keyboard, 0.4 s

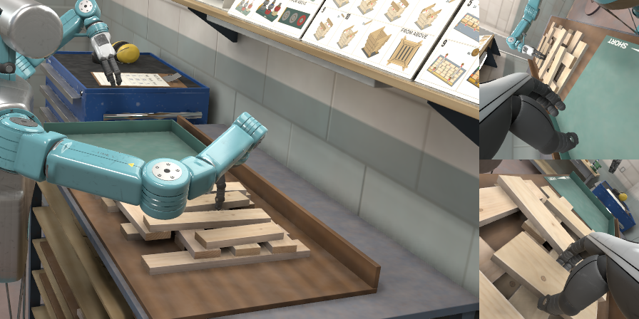R -7 629 1635, 0 100 0, -50 0 87, 52, tips 15 13 125, 21 80 125, 4 80 125. L -335 482 2163, 31 94 14, -42 0 91, 40, tips 15 -19 124, 21 -74 125, 4 -75 125. Base. Camera 696, 3 31 95, 100 -10 0

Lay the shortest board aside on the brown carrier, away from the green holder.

R> d7 r27 s61 e2 x15 thumb 0 1 -1
